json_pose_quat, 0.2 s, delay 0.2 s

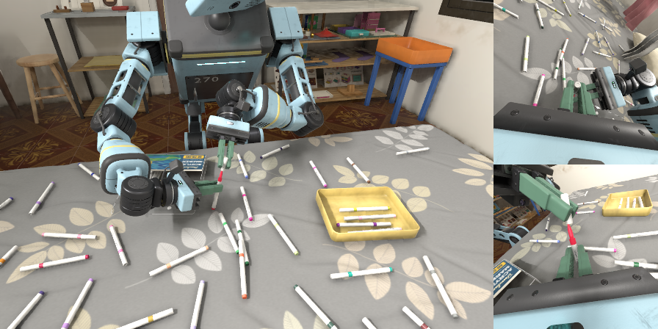R 653 -82 512, -33 90 -29, 94 35 0, 10. L 645 -55 578, 79 -24 -57, -8 -96 28, 10. Base. Camera 1250 -123 993, -81 17 -57, 21 98 0
{"right": {"position": [0.653, -0.082, 0.512], "rotation": [0.489, -0.457, -0.660, -0.341], "gripper": 0.010}, "left": {"position": [0.645, -0.055, 0.578], "rotation": [0.146, 0.886, 0.025, 0.439], "gripper": 0.010}, "base": [0.000, 0.000, 0.000]}

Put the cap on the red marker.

{"right": {"position": [0.653, -0.082, 0.508], "rotation": [0.489, -0.459, -0.660, -0.339], "gripper": 0.001}, "left": {"position": [0.649, -0.062, 0.554], "rotation": [0.145, 0.889, 0.025, 0.434], "gripper": 0.000}}
